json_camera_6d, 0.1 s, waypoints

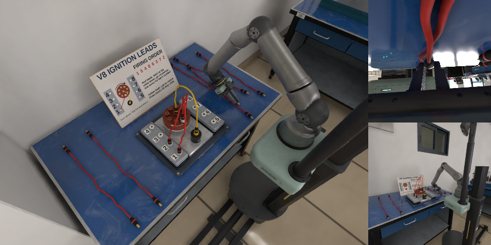R 285 -125 1229, 65 73 23, 59 -67 46, 15. Base. Camera 1768, 0 -57 -82
{"arm": {"position": [0.285, -0.125, 1.229], "rotation": [-0.488, 0.164, 0.858, 0.586, -0.666, 0.461], "gripper": 0.015}, "base": [0.000, 0.000, 0.000]}

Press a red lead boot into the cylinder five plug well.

{"arm": {"position": [0.303, -0.143, 1.200], "rotation": [-0.498, 0.082, 0.863, 0.635, -0.644, 0.427], "gripper": 0.000}, "base": [0.000, 0.000, 0.000]}
